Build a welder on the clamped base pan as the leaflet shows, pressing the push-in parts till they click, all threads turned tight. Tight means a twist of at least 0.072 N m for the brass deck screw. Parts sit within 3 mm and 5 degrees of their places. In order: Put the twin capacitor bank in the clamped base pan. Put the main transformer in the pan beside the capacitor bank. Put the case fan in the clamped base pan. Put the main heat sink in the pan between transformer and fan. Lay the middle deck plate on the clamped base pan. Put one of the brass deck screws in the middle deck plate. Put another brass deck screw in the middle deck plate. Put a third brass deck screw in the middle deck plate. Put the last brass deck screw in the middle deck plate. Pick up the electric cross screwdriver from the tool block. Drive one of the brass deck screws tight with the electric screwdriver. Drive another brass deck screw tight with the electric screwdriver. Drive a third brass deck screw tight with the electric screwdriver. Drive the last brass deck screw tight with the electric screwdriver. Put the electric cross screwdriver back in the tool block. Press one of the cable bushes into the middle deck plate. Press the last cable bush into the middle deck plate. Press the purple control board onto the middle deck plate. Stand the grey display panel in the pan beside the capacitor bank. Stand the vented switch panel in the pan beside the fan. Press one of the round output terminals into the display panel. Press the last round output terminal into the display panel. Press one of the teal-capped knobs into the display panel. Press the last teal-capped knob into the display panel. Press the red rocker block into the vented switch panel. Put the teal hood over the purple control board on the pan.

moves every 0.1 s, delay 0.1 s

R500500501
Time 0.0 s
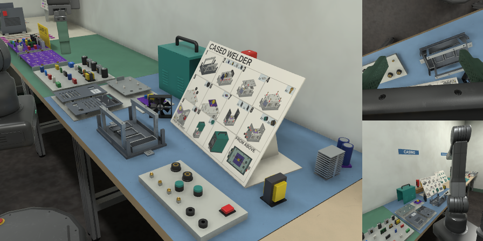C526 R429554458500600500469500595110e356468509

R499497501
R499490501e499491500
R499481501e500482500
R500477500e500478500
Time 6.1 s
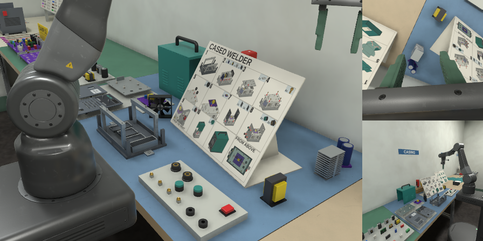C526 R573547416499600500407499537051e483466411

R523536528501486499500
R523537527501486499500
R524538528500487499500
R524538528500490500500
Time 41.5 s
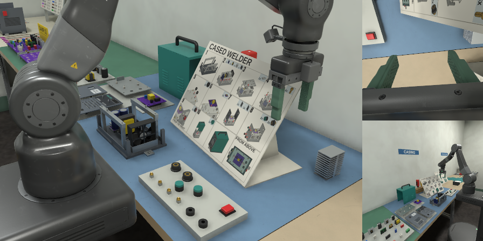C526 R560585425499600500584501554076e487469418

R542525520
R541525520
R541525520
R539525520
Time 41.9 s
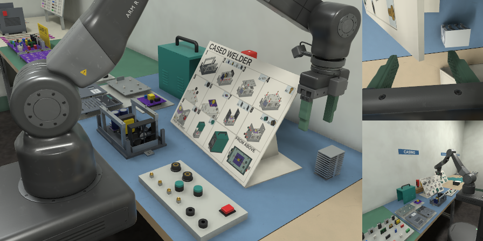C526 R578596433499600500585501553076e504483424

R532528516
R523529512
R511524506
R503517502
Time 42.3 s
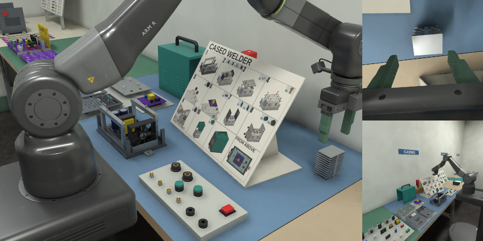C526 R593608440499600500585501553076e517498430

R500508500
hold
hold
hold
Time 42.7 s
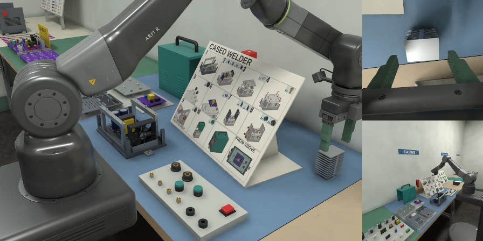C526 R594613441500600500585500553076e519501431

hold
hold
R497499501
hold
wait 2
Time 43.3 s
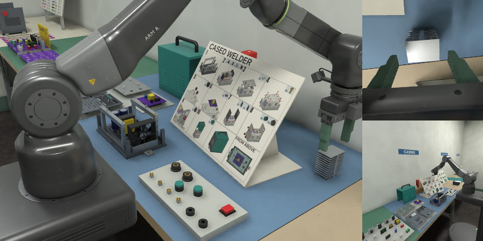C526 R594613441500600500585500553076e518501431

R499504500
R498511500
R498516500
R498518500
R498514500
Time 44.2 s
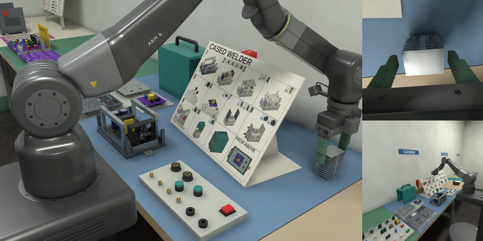C526 R593622441500600500585500553076e521506432

R499499500500501500460
R499499500500500500460
R499499500500500500460
R498499499500500500490
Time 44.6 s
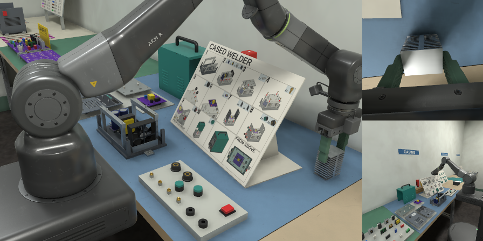C526 R594622441500600500585500553056e521506432

R499499500500500499490
R499499500500500499490
hold
hold
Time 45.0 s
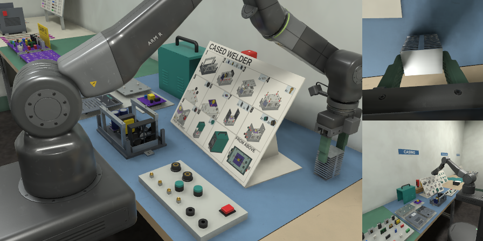C526 R593622441500600500585500553055e521505432

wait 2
R499495500
R499488500501500500500
R499474500
R499461500
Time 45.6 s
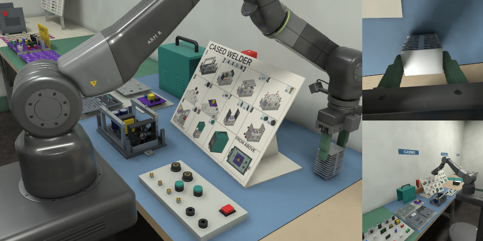C526 R593619441500600501585500552055e521504431

R499446500
R499438500
R499433500500499500500
R499432500
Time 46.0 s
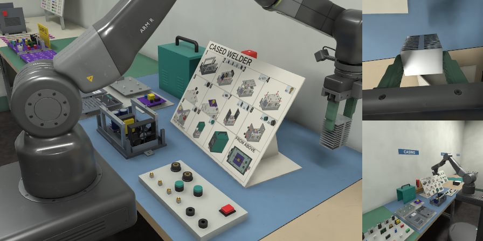C526 R593596441500600501585500553055e514494429

R499431500
R499431500
R499432500
R498433500
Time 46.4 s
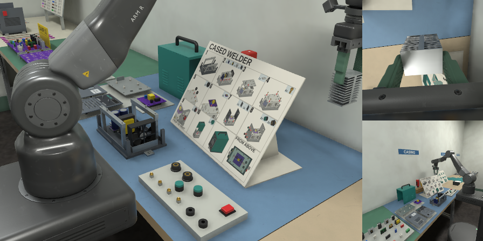C526 R593566441500600501585500553055e506485426

R491440502500499500500
R481450505
R465467511
R450482516
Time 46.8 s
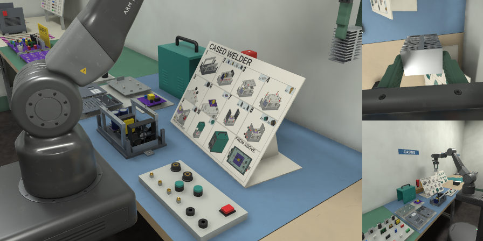C526 R588543442500600501584500554055e499479424

R440492520
R436496521
R435499521500499500500
R435499520
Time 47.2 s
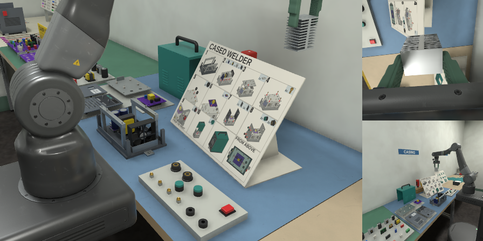C526 R563540451500600501584500554055e479466423

R435499520
R435498520
R435498521
R435499521
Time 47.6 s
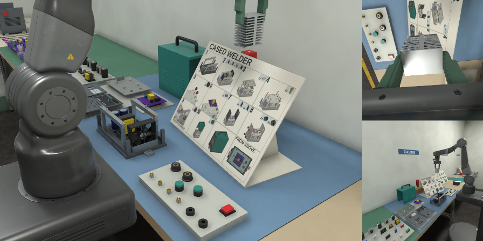C526 R535540461501600500584499555055e458459418

R436500520
R437502520500499501500
R442512519
R447524517
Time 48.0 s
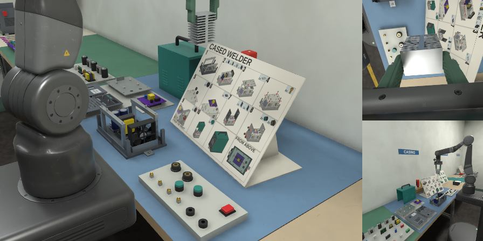C526 R508542470500600500583500556055e444455411

R453537515
R457546514
R460551514
R460552514500499500500
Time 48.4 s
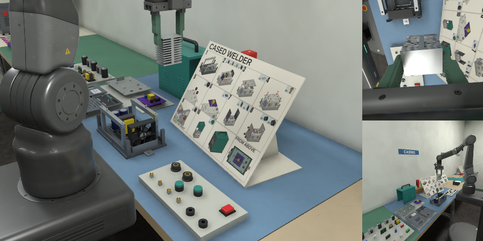C526 R488559476500600500583500556055e440455410

R460553514
R461553514
R464554512
R470555510
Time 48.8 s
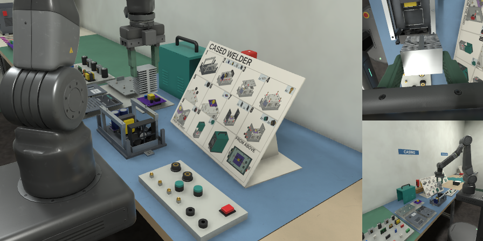C526 R471582482501600500583500556055e441457422

R480556507
R489556504
R496548502
R500538501
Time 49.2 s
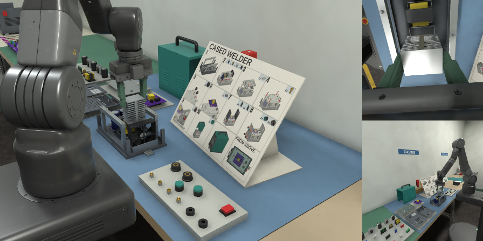C526 R463606485500600500583500556055e441464444

R501525499
R501515498
R500506499
hold
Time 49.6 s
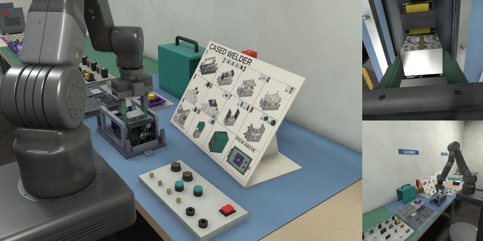C526 R463616485500600500583500556055e443471457

hold
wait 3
R502499498
hold
hold
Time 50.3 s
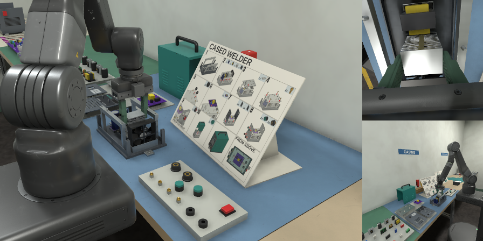C526 R463616485500600500583500556055e443472458

hold
R499501498
R499503498500500501500
R499505498
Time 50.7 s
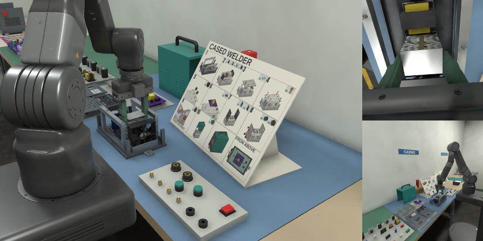C526 R463617485500600500583500556055e443472458

R500507499
R500507499
R500505499
hold
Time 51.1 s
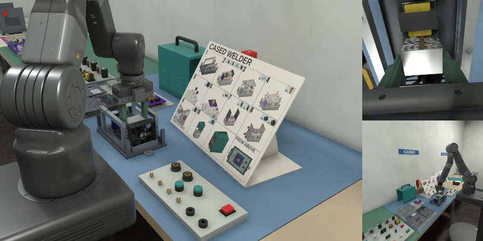C526 R463620485499600500583501556055e444474461

hold
R500500499500500500510
R500500499500500500508
hold
hold
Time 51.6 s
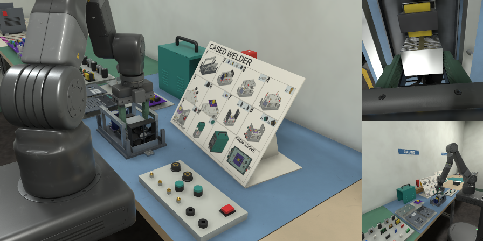C526 R463620485499600500583501556065e444474462

R500499499
R500494499
R500488499
R500478499
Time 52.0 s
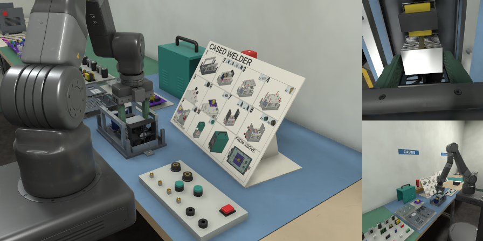C526 R463619485499600499583501556063e444474461

R500468499
R500461499
R500459499
R501467499
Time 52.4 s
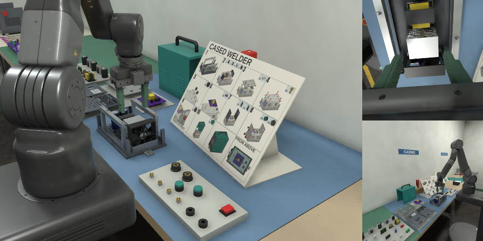C526 R463605485499600500583501556063e442466448

R501478499
R500489499
hold
hold
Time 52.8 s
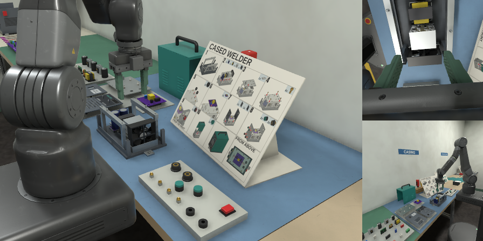C526 R463597485499600500583501556063e441462438

hold
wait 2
B500506500
B499516500
B498529500
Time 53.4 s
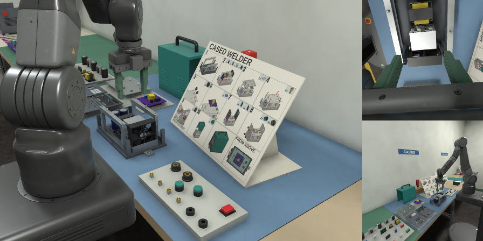C526 R462597485499600500583501556063e440462439

B497540500
B496549501
R499500501 B495556501
B495561501
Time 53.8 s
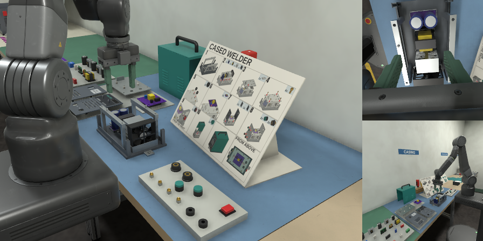C526 R451597500499600500583501556063e430462451

B495564500
B495565500
B495564500
B496560501
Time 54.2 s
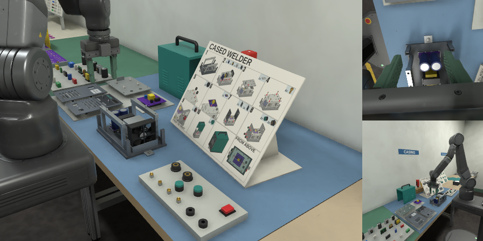C526 R433597522499600500583501556063e413462473

B496555501
B496547500
B497538500
B498527500
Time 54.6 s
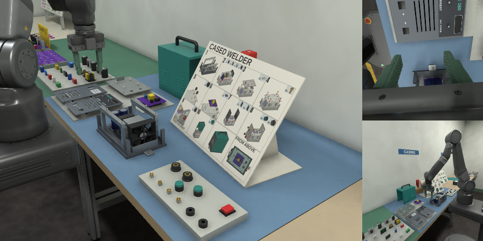C526 R418597540499600499582501557063e398462491

B499516500
hold
hold
hold
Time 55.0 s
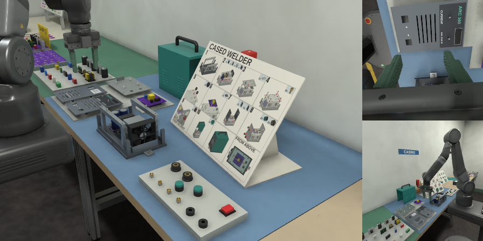C526 R415597544499600500582501557063e393461498

hold
hold
hold
hold
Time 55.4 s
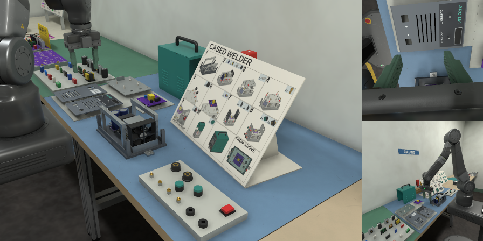C526 R415597544499600500582501557063e393462498

R501501503500497500500
R502502508500494500463
R504504515500490500500
R505505521500486500500
R506506525500484500500
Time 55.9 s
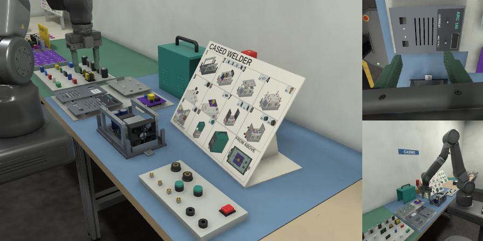C526 R416598548499600499577501564063e393463501

R507506526501483500500
R507507526501482500500
R506507526500482500500
R506507526500482500500
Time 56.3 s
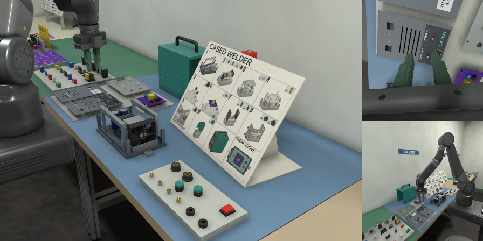C526 R419601560499600499558501581026e395467510

R506506526501482500500
R506506525501483500500
R506506526501483500500
R506506526501482500500
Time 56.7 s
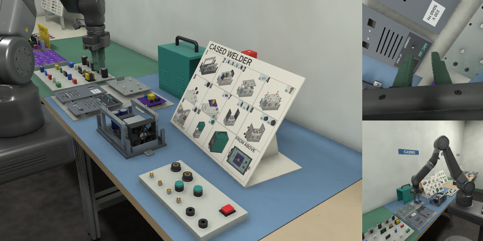C526 R422604571500600499535501594026e397473519

R506506526500482500500
R507507525500483500500
R507507525501483500500
R506506526501482500500
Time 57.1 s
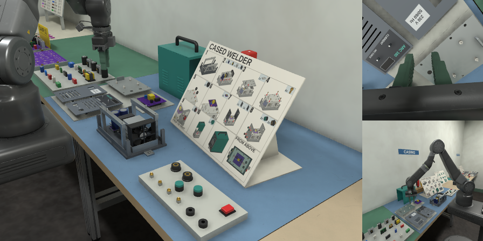C526 R424607583500600499509501600026e399479527

R506506526500482500500
R506506526500483500500
R506506525501483500500
R506506525501482500500
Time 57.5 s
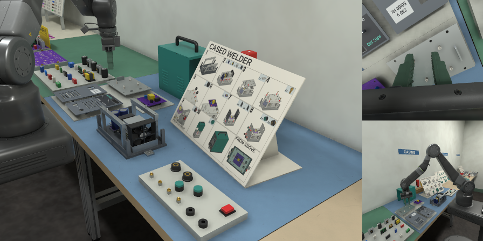C526 R427610595500600499482501598026e401486535

R506506525501482500500
R506507526501483500500
R505508524500484500500
R504513519500487499500
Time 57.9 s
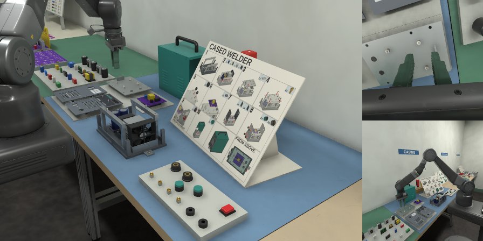C526 R430613606500600500457500590026e402494542

R503518514501490499500
R502518507501494500500
R501514502
R500507499
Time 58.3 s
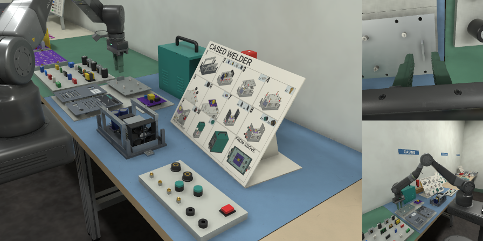C526 R432621613500600500443500582026e403502548

hold
hold
hold
R501504500
